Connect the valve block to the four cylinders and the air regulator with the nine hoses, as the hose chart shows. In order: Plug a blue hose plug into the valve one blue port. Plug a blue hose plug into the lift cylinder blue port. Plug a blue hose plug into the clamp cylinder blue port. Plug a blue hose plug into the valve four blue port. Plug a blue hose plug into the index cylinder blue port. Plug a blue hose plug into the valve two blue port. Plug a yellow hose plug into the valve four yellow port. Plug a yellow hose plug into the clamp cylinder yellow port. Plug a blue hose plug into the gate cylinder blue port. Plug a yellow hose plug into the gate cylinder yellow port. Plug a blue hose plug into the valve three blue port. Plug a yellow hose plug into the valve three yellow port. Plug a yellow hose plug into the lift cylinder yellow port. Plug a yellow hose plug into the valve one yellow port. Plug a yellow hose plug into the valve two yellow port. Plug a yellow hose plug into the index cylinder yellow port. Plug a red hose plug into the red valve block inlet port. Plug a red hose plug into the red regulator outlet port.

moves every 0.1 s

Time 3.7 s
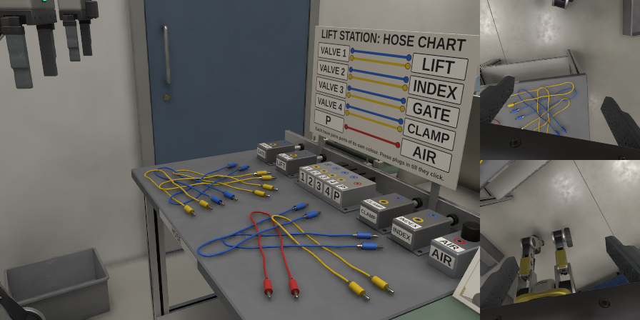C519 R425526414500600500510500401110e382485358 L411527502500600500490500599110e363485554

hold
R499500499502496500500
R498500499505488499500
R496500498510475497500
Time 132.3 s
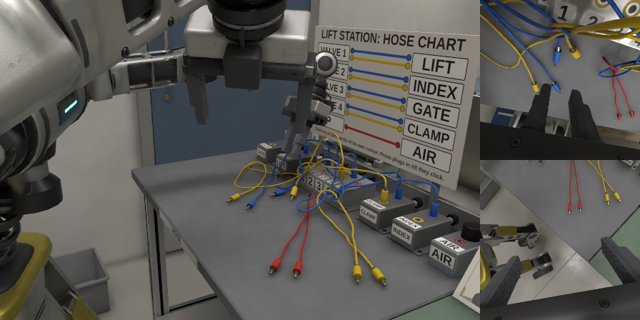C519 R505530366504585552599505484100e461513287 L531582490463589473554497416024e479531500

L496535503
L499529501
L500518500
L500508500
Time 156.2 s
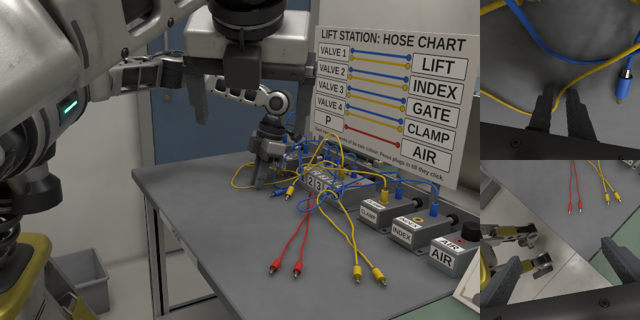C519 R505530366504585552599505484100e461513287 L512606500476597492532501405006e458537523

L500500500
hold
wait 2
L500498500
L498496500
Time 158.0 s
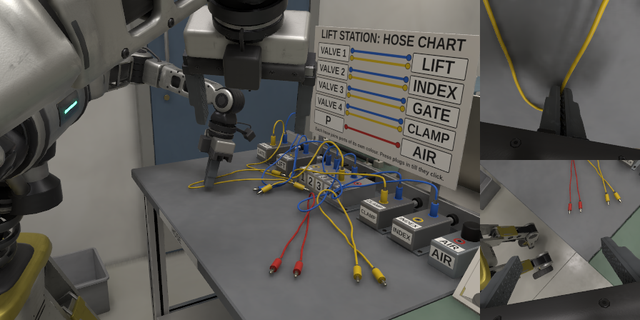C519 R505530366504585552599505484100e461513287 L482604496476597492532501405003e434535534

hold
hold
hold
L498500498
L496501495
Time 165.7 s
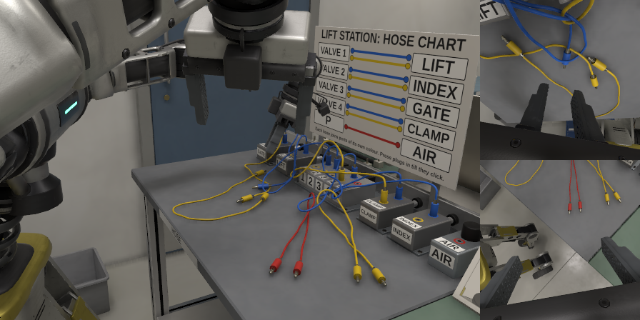C519 R505530366504585552599505484100e461513287 L521584500460591499500499400030e471528511

L505537503
L502530501e504510497
L501519500
hold
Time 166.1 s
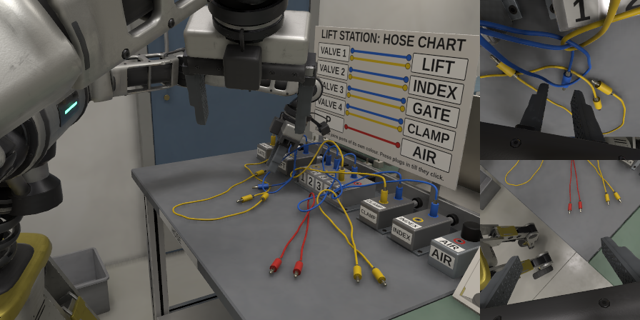C519 R505530366504585552599505484100e461513287 L521595500460592499501500400030e473533509

hold
hold
L502501499501498497488
L504503497501496493500
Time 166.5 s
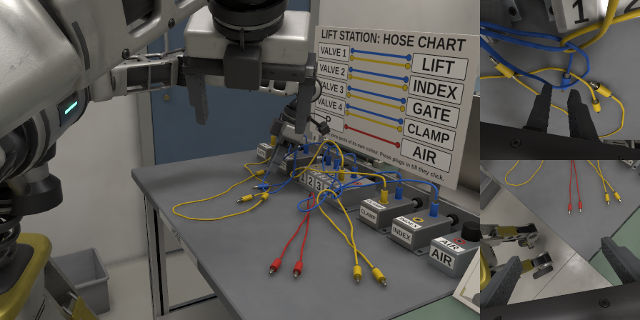C519 R505530366504585552599505484100e461513287 L522595500463593500503501400018e472533510

L506508496500495490500
L508514496500495490500
L507519498500497493500
L505519499
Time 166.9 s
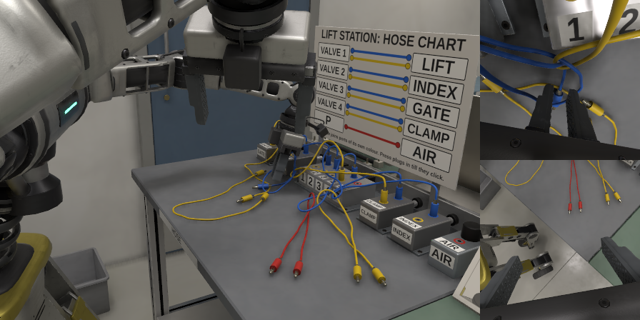C519 R505530366504585552599505484100e461513287 L525601499474597498508500400018e469535513

L503515500
L501511500
L500506500
hold
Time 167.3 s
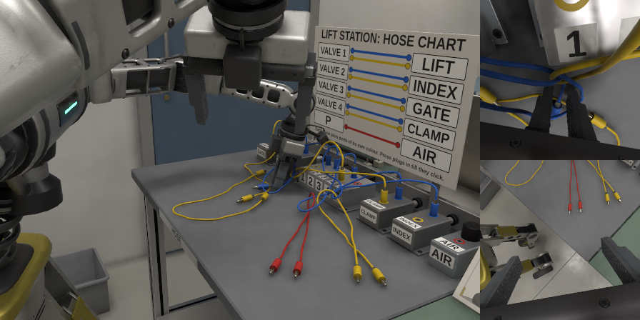C519 R505530366504585552599505484100e461513287 L525605499474597498508500400018e470537512

hold
L500500500500500500482
hold
hold
hold
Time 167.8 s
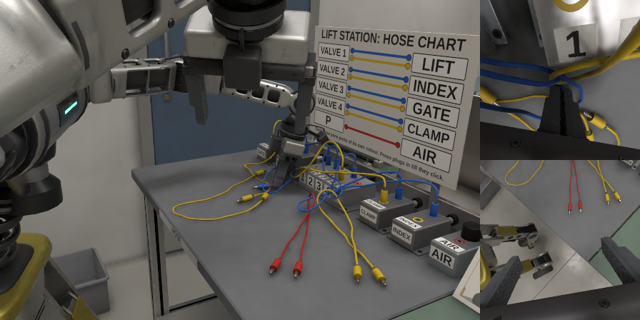C519 R505530366504585552599505484100e461513287 L525605499474597498508500400003e470537512

hold
hold
L501499500
L502498500
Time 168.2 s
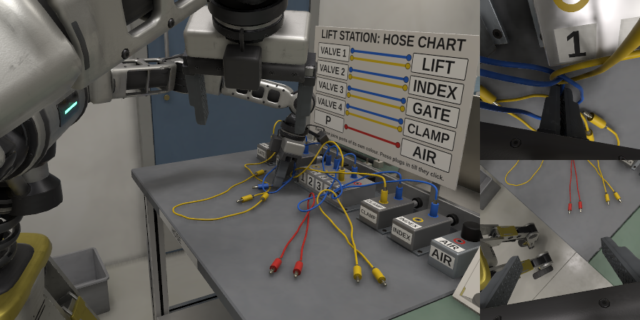C519 R505530366504585552599505484100e461513287 L525605499474597498508500400003e470537512

L507498500
L512498501
L514500501
L514501501
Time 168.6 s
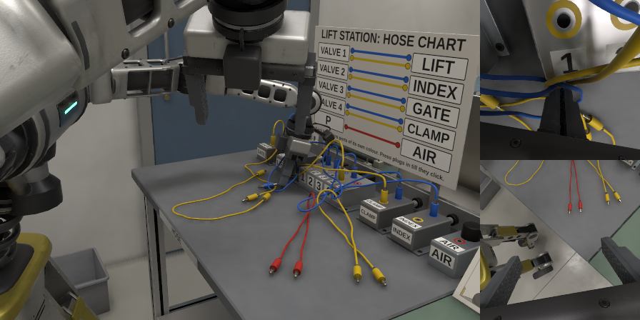C519 R505530366504585552599505484100e461513287 L529604499474597498508500400003e473538508

L511502501
L508502501
hold
hold
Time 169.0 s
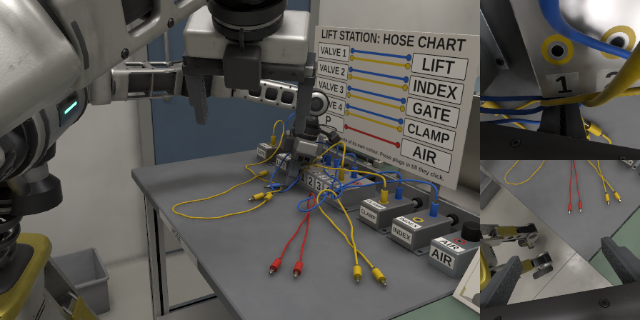C519 R505530366504585552599505484100e461513287 L533605499474597498508500400003e476539505

hold
hold
hold
L502494501
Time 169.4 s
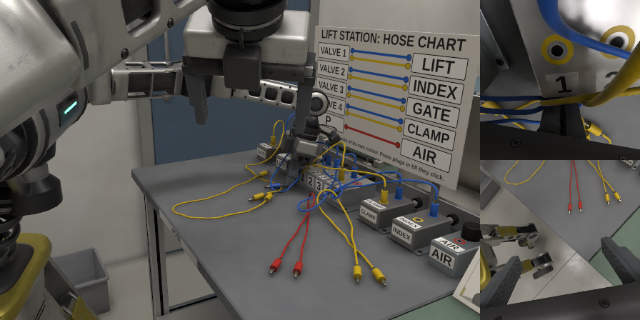C519 R505530366504585552599505484100e461513287 L533605499474597498508500400003e476539505

L503487501
L504479501
L503475501
Re500500500 L502476499501498500500e501485499
